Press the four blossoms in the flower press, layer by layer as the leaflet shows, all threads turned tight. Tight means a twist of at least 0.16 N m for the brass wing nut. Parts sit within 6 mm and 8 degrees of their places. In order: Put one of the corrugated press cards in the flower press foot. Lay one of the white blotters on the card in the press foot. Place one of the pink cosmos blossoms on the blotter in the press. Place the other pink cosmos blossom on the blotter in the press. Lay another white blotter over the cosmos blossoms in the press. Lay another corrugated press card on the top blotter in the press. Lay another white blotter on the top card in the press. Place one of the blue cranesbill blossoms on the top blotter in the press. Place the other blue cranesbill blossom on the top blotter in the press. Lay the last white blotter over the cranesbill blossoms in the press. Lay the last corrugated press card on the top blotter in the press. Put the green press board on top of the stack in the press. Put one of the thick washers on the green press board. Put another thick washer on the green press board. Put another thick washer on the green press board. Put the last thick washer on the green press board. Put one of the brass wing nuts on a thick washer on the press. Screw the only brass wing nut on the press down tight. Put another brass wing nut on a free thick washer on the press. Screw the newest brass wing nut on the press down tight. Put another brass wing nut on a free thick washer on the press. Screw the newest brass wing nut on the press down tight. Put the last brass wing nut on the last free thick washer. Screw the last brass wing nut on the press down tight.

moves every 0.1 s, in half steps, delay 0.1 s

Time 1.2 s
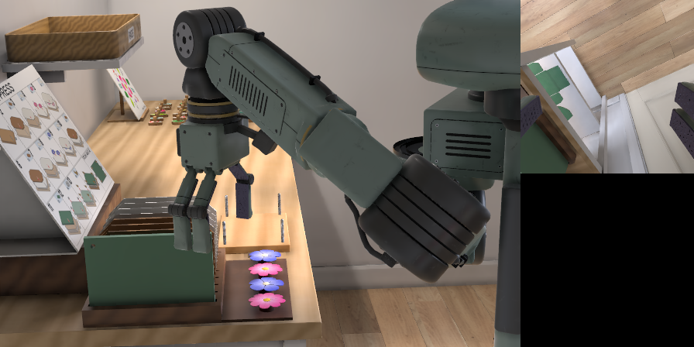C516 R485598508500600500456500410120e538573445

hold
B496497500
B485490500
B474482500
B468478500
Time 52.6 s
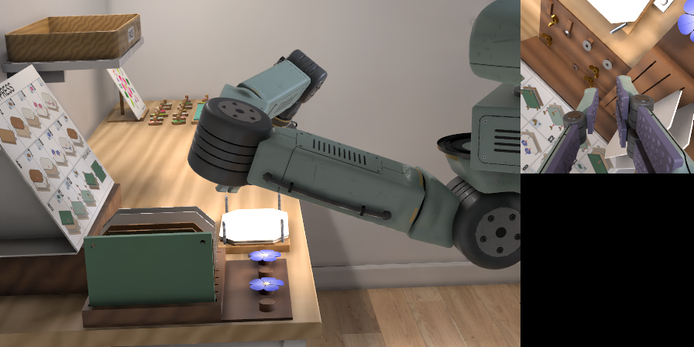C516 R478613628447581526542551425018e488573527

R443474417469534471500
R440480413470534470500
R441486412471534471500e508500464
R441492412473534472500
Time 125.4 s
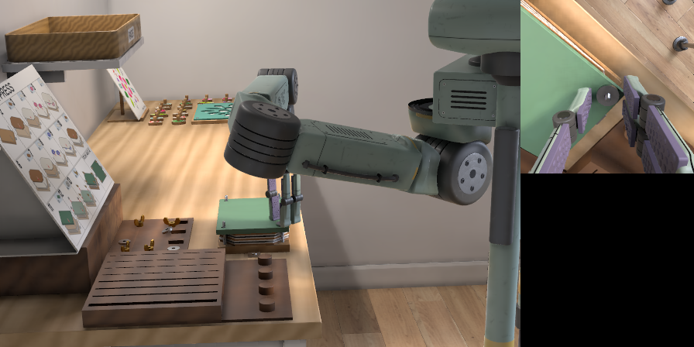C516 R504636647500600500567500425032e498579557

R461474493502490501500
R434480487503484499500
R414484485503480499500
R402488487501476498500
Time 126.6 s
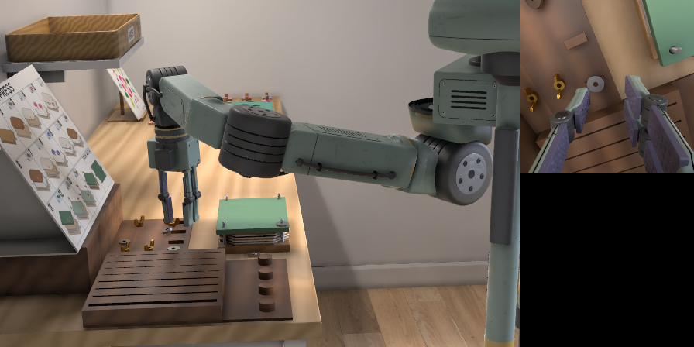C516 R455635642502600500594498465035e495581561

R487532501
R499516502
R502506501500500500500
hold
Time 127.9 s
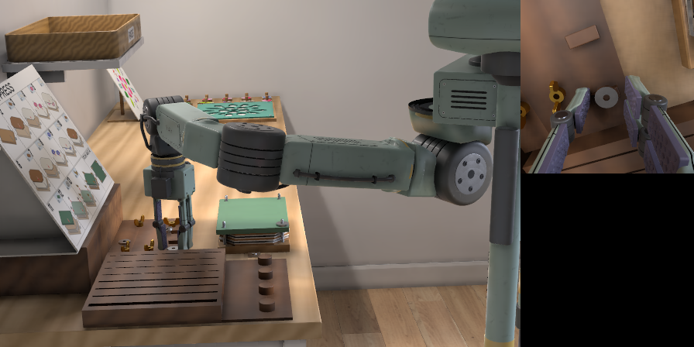C516 R452648642500600500595500468035e494587562

R500500500500498500484
hold
R500500500500500500500
hold
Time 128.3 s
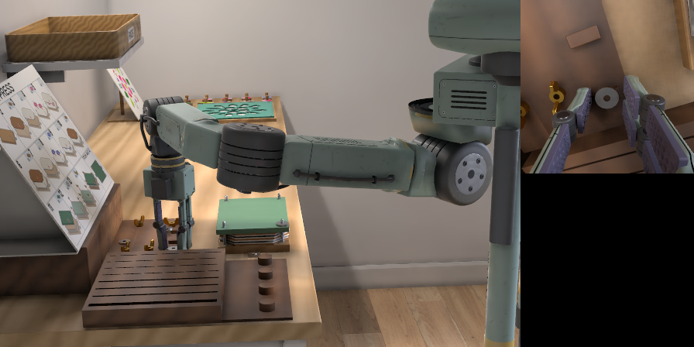C516 R452648642500600500595500469027e494587562

hold
hold
R500502500500500500497
R500502500500500500497
R500502500500500500497
R500502500500500500497
R500502500500500500497
R500502500500500500497
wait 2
R499484502
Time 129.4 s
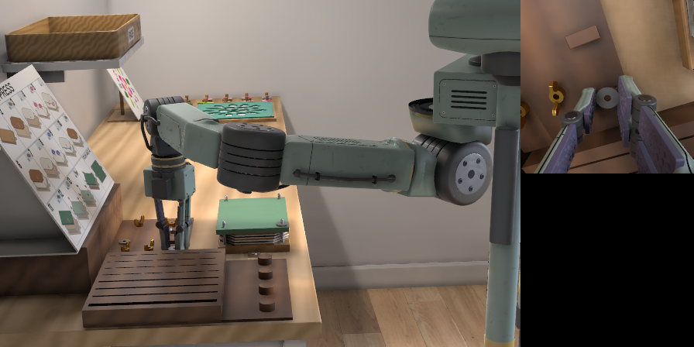C516 R452648642500600500595500468022e494587561

R501466506
R512456525
R525458546
R533462566
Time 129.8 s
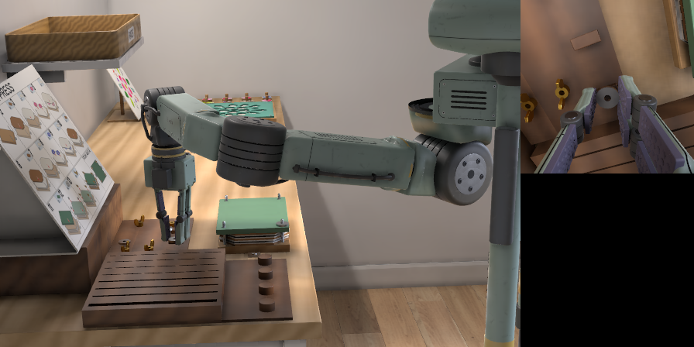C516 R453642644500600500595500469022e494584563

R538464579
R541462586
R542462587
R542464584
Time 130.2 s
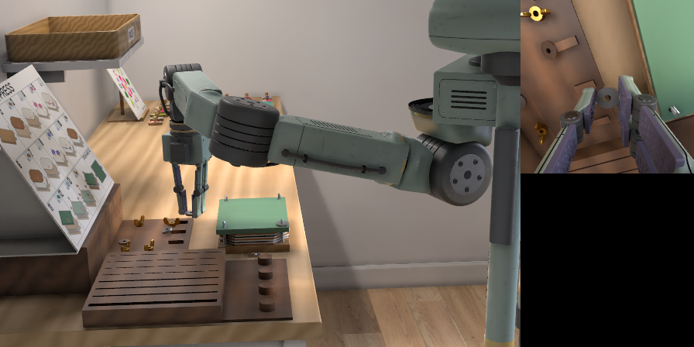C516 R461634660500600500595500468022e491579575

R542466584
R540466583
R538466579
R531476565
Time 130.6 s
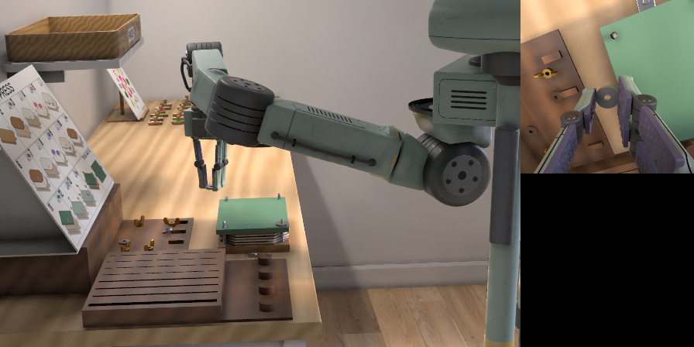C516 R470626678500600500595500468022e489574590

R526488551
R514506526
R507518512
hold
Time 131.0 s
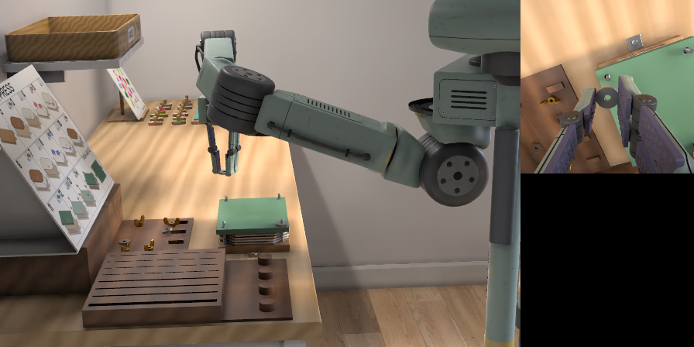C516 R475624689500600500595500468022e489573600

R500506500
hold
hold
R500518500
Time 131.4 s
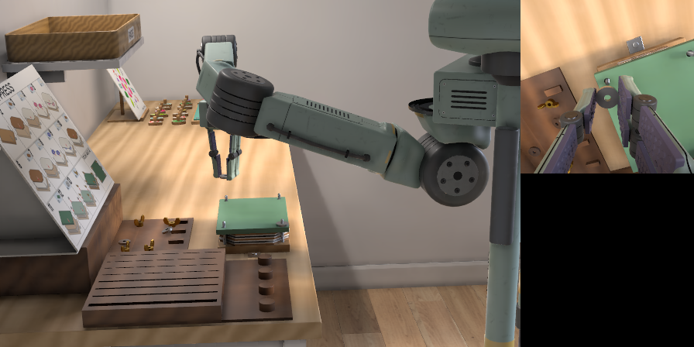C516 R475626689500600500595500468022e489574600

R500538500
R500546500
R500538500
R500528500
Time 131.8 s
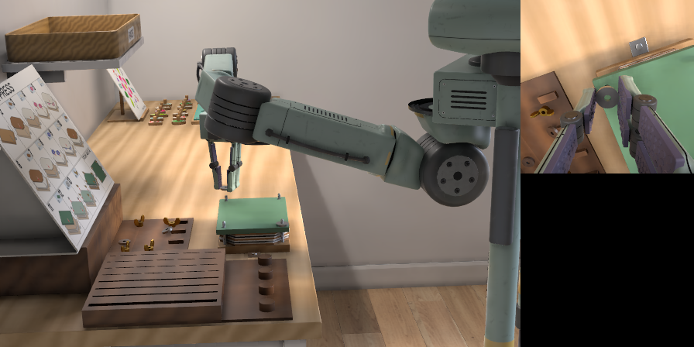C516 R475634689500600500595500468022e487577600

R500520500
R500510500
hold
hold
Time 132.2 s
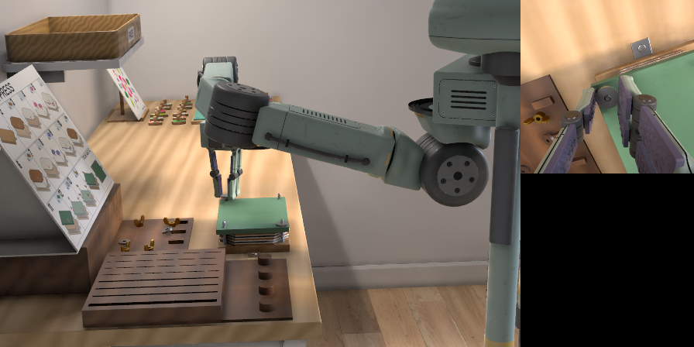C516 R475636689500600500595500468022e487579600

R500506500
R500512500500500500510
R500510500
hold
R500500500
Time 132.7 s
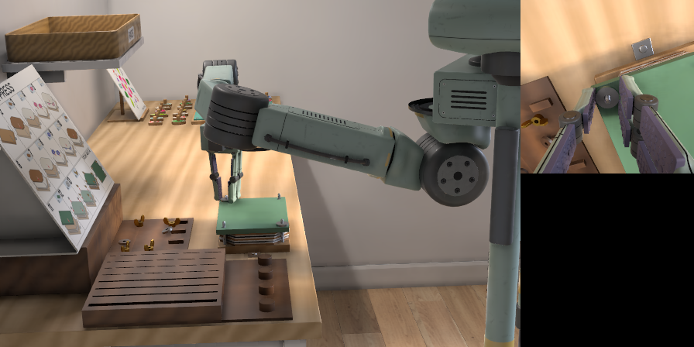C516 R475638689500600500595500468026e487579599

hold
hold
R500482500
R498464499501502498500
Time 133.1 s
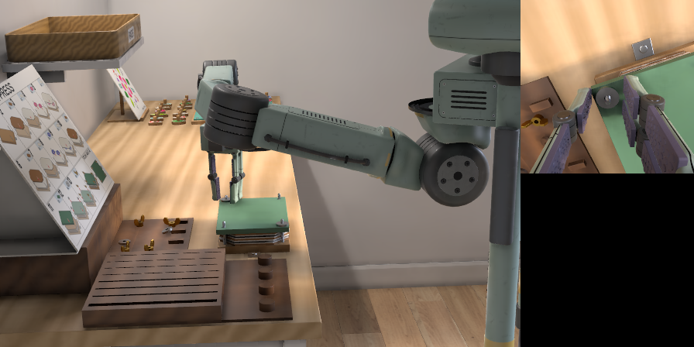C516 R475637689500600500595500468032e487579600

R487462494505512496503
R472474488508522491500
R455486481510532485500
R444494476511540481500
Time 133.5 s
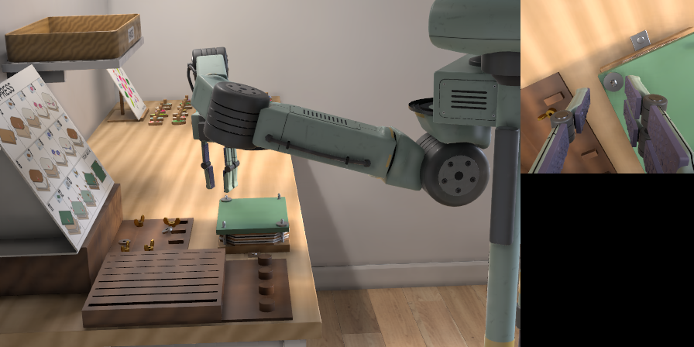C516 R471631687505600504591497458035e487579597

R436504473510546482500
R428512470510550482500
R425518468510552482500
R425522468508552481500
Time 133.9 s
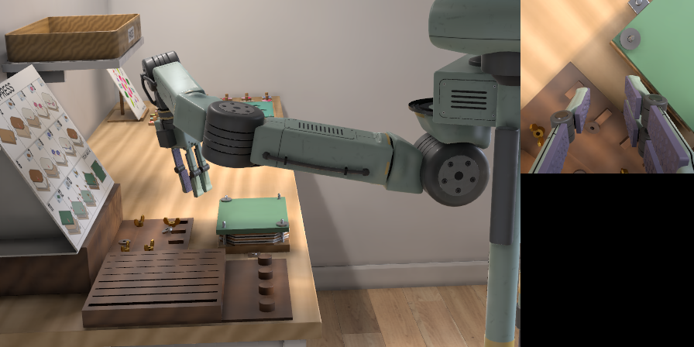C516 R455633680523597507567489426035e485588599

R431522470507548483500
R440522471505542482500e505510567
R458522476505532486500e504500561
R472524484502524489500
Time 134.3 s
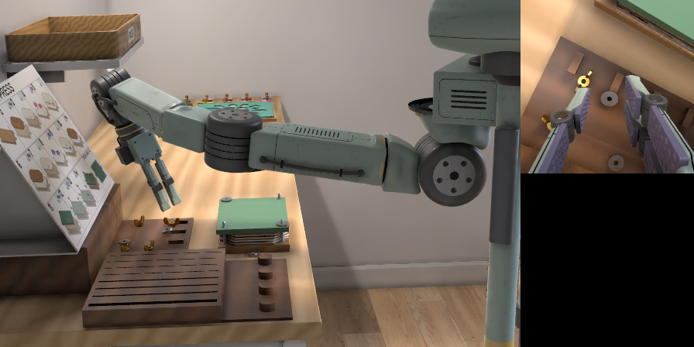C516 R443637675537593503542486410035e485591609

R490526490501514496500
R502524497
R504516498
R502504501500500500500
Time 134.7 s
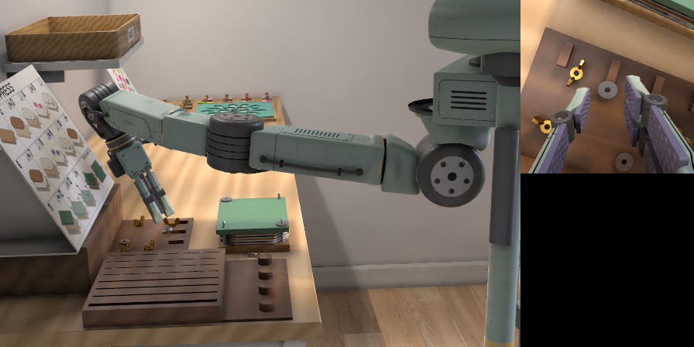C516 R442642673540592500534486407035e485593614

hold
hold
R502500501501504506500
R503502499501510513500
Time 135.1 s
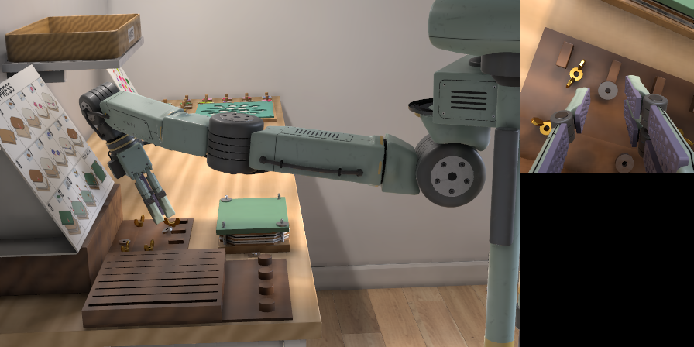C516 R442642673540592500533486407035e485594614

R507502497503516521500
R508502498505522528500
R511502498506526531500
R511502498505526532500
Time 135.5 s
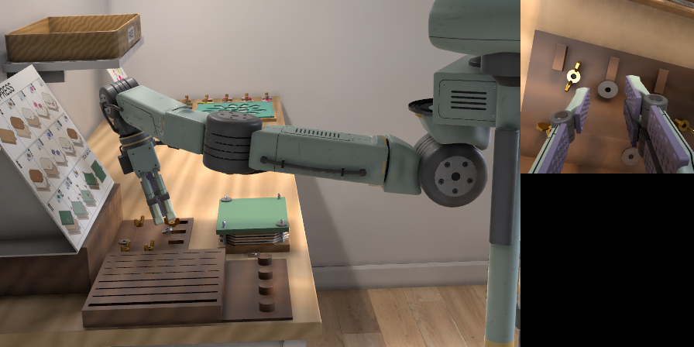C516 R444643673521598498520494402035e485590602

R510502500504524529500
R507502500504520522500
R504500501504514515500
R503500499503508509500
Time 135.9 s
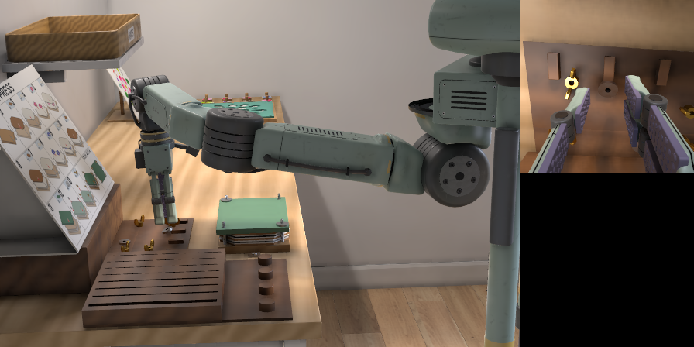C516 R445643673504600499507499400035e485588594

R503500499501504506500
hold
hold
hold
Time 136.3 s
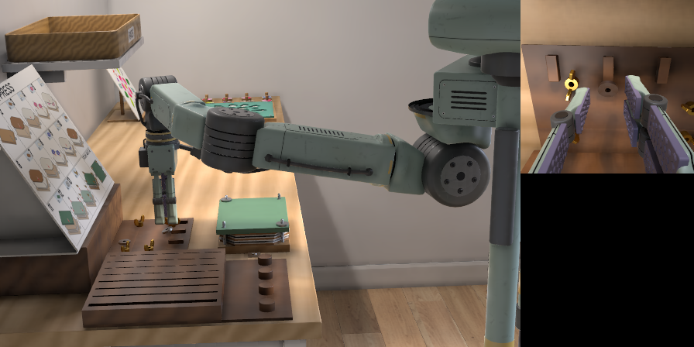C516 R445643673500600500504500400035e485587592

R500514500
R498526499500502500500
R498530499
R500522500500502500500
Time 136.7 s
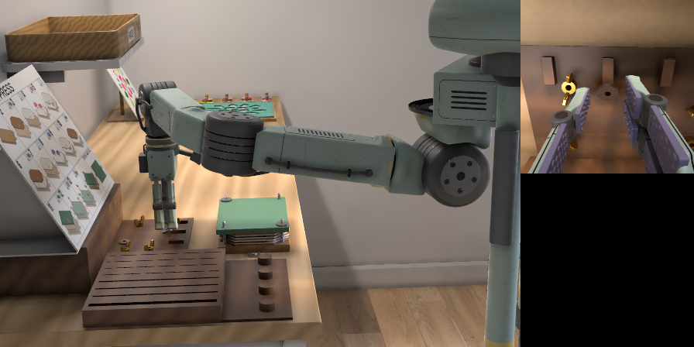C516 R445646673500600500503500400035e485589592

R500516500
R500512500
hold
hold
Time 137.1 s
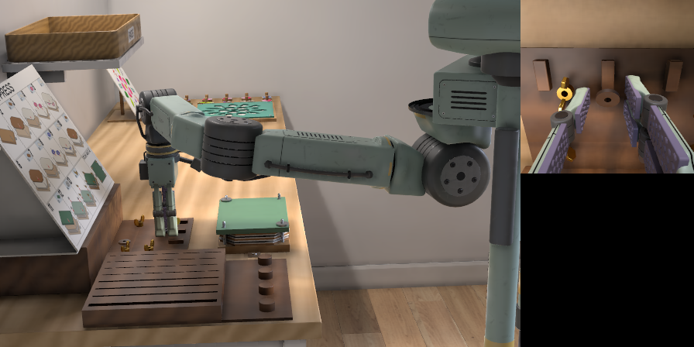C516 R445650673500600500503500400035e485591591

R498500499500500500485
hold
R500500500
hold
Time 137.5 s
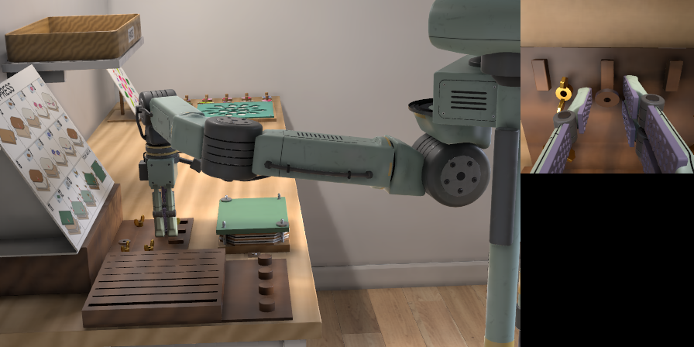C516 R445650672500600500503500400028e485591591

hold
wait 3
R494498501
R490496500
R490498500
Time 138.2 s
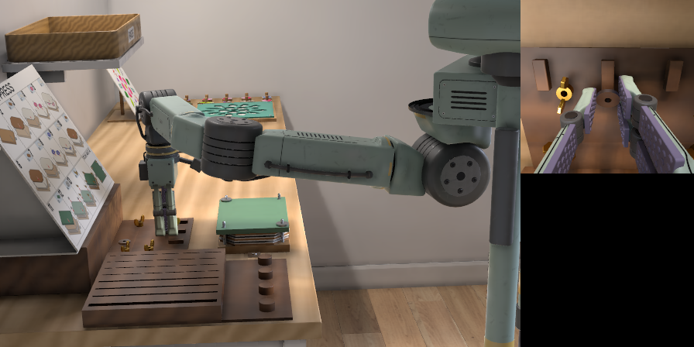C516 R445650673500600500503500400022e485591592

R491502499500500500512
hold
hold
hold
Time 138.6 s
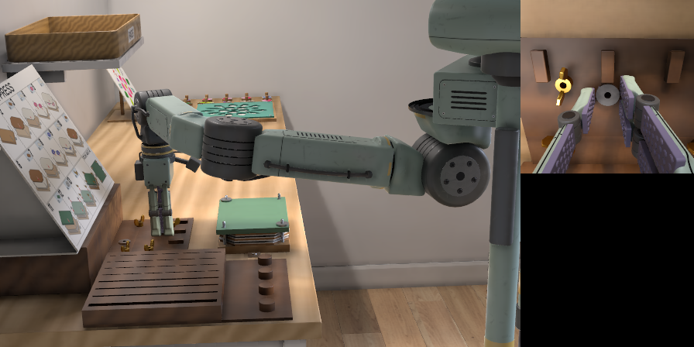C516 R443650672500600500503500400032e485591592

R500498500
R500484500
R500470500
R500464500
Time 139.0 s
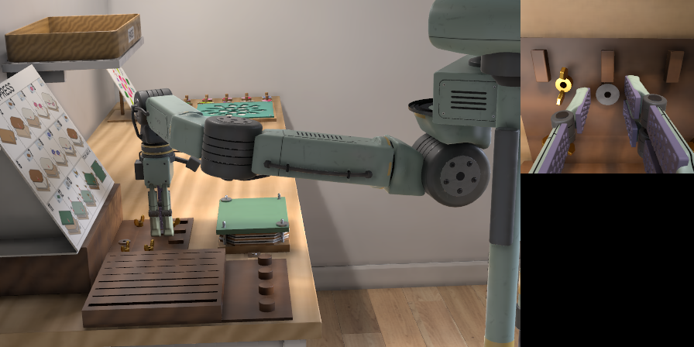C516 R443649672500600500503500400034e485590592

R502470501
R502482501
hold
hold
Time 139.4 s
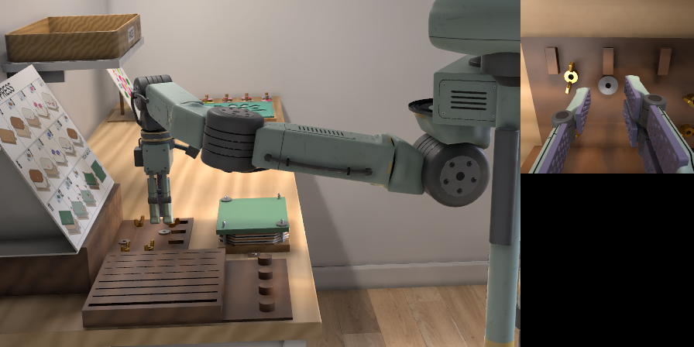C516 R443642673500600500503500400034e485587593

hold
hold
R503516499
R503530499
R503534499
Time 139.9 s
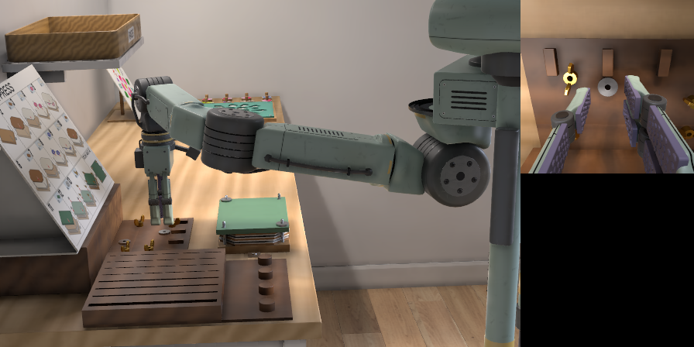C516 R444645672500600500503500400034e485589592

R500526500
R500518500
R500512500
hold
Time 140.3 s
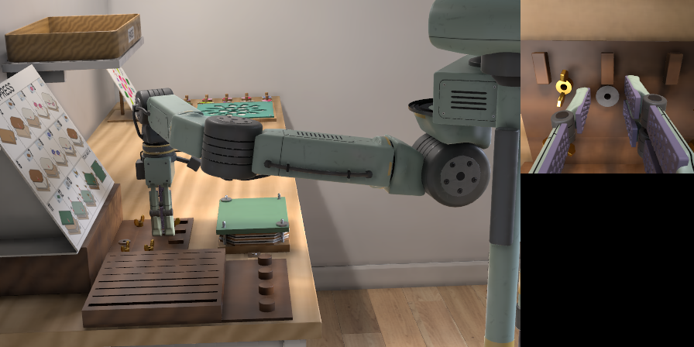C516 R444650672500600500503500400034e485591592

R500502500
R500502500500500500485
hold
hold
hold
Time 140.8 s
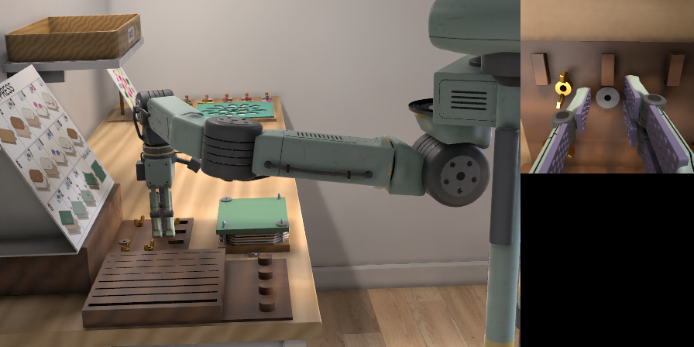C516 R444650672500600500503500400028e485591592

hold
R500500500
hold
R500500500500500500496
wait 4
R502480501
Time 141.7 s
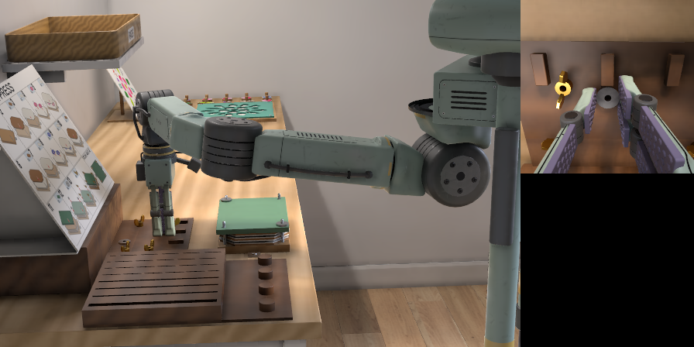C516 R444650672500600500503500400022e485591592

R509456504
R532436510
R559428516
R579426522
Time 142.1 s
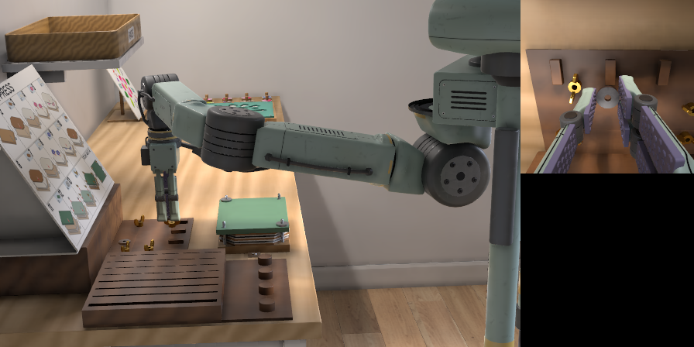C516 R448640674500600500503500400022e485587592

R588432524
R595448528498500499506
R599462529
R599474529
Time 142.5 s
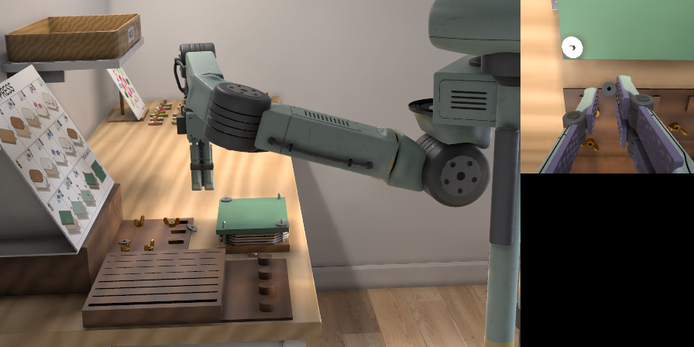C516 R468627679499600499503500400019e488578592

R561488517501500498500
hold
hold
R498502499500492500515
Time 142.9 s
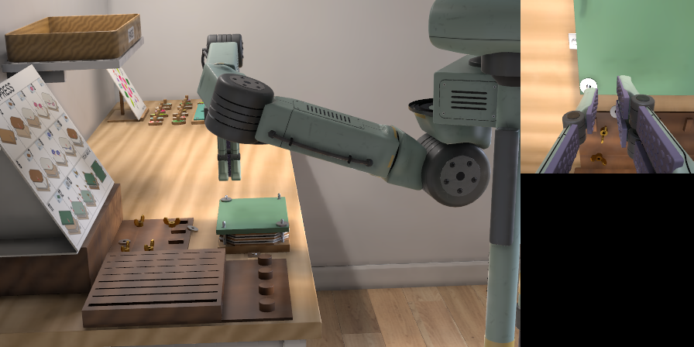C516 R478625682499600500503500400019e488575593

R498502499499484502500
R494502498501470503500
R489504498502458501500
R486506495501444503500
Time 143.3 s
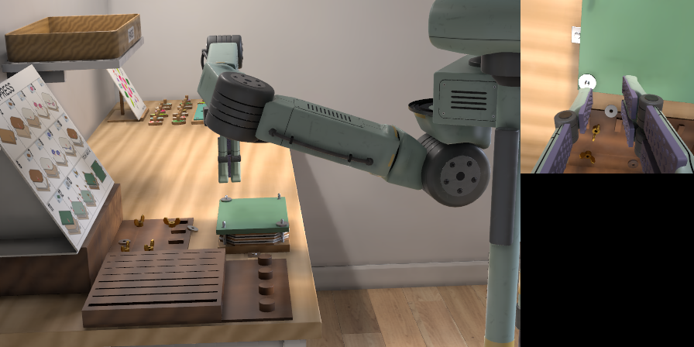C516 R477625682498600500523500403034e489574593

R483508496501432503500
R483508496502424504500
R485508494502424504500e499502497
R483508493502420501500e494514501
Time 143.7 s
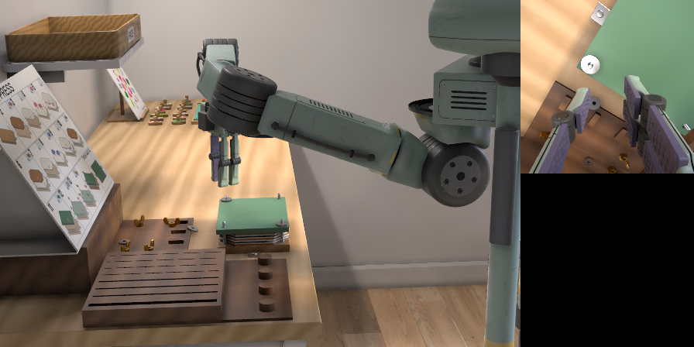C516 R474627681496600499569502428034e490572592

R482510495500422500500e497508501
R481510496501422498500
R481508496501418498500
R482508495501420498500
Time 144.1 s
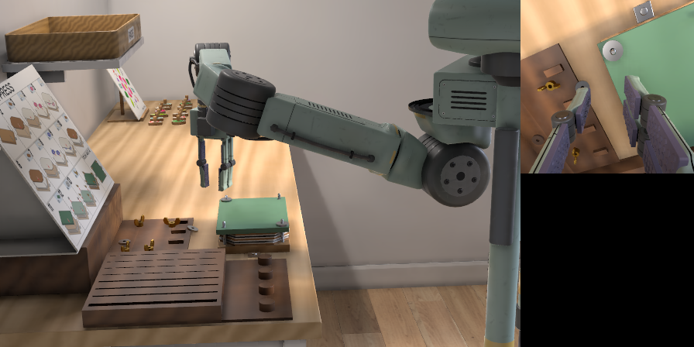C516 R470629680498600498596502471034e489573593

R482510495501420498500
R480510494501420498500e498504499
R481510496502422497500e491522499
R481510496502420497500e494518498
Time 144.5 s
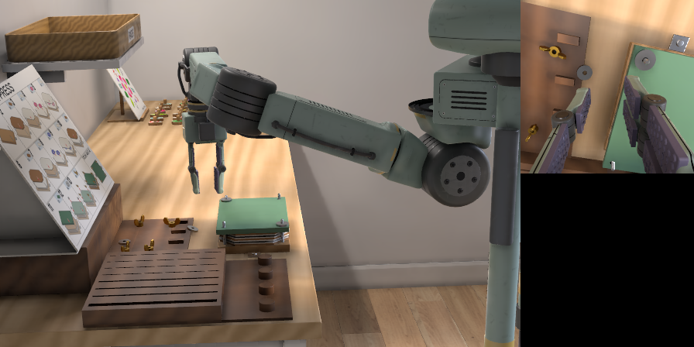C516 R466631679500600498596500529034e490572593

R483512496501420498500e498504499
R485514497499420502500
R487516498499420502500
R487518498499426502500
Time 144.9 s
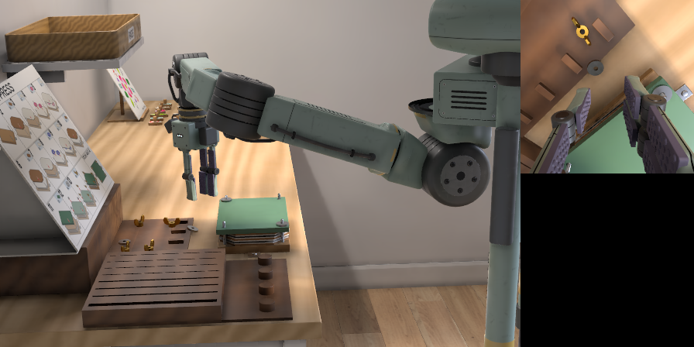C516 R462634678501600499557500582034e489573593

R487518498501430503500e494518498
R489514498501436503500e493522496
R492514497500446500500
R494516498500458500500
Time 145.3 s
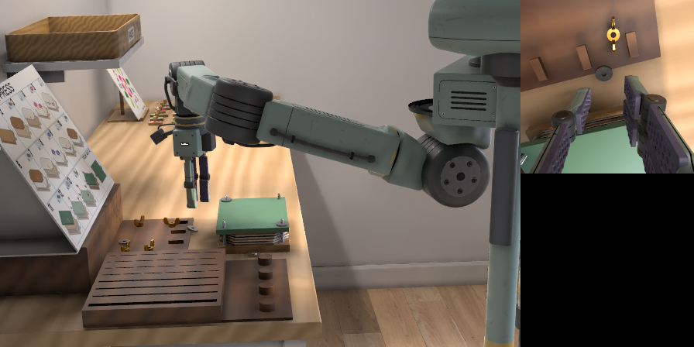C516 R460637678500600500519500598034e488576592

R496522499500470500500
R497526501500484500500
R499526502
R500516500500498500500
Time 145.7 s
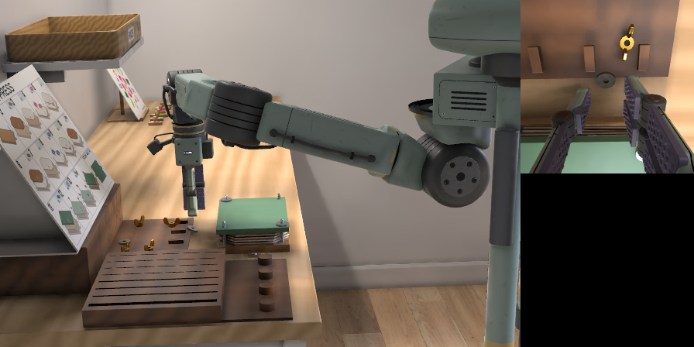C516 R459642678501600500499500600034e488577592

R500506500
hold
hold
R497514498501500503500
R492526497
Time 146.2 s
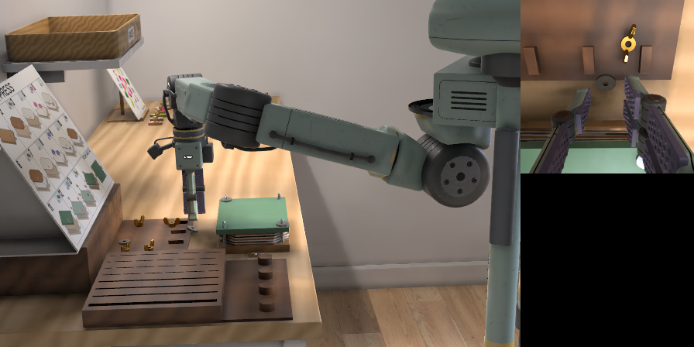C516 R459643678501600500499500600034e488577592

R492530497501500503500
R497524498
R500516500
R500512500
